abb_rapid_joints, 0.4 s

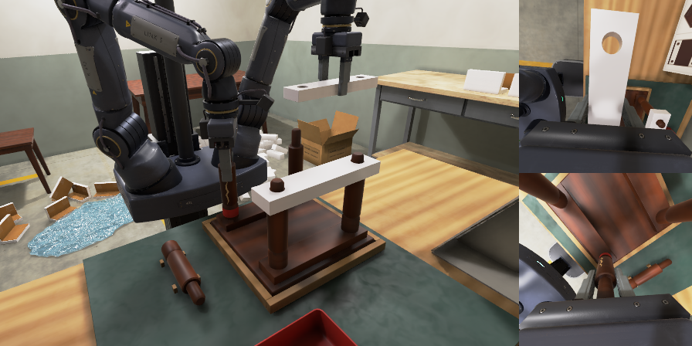R joints -40 25 -13 97 -13 69 -24, 415 -56 177, 0 0 -100, 85 -53 0, 35. L joints -3 9 13 82 -22 95 -75, 415 235 311, 0 0 -100, 100 -1 0, 54. Torso joints 523. Base. Camera 953 -308 458, -77 47 -44, 54 84 -3
T_ROB_R: MoveAbsJ [-39.9,25.0,-12.5,96.7,-13.2,68.6,-23.9], vmax, fine, tool0;
T_ROB_R: g_MoveTo 35.1;
T_ROB_L: MoveAbsJ [-3.2,8.8,12.8,81.7,-21.6,94.9,-75.5], vmax, fine, tool0;
T_ROB_L: g_MoveTo 53.5;
Set_torso [522.6];
Set_base [0.0,0.0,0.0];

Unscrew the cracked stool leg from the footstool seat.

T_ROB_R: MoveAbsJ [-31.3,24.7,-1.4,96.6,-17.8,70.2,-72.7], vmax, fine, tool0;
T_ROB_R: g_MoveTo 24.0;
T_ROB_L: MoveAbsJ [-3.3,8.9,12.8,81.7,-21.6,94.9,-75.4], vmax, fine, tool0;
T_ROB_L: g_MoveTo 49.8;
Set_base [0.0,-0.1,0.0];
